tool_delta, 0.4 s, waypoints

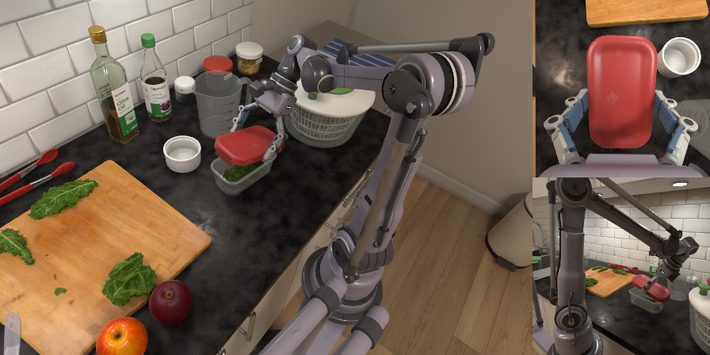R 19 557 594, -39 83 -39, -71 0 70, 97. Camera 656, 7 75 66, 100 -10 0

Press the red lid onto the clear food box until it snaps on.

R495501513500500500495
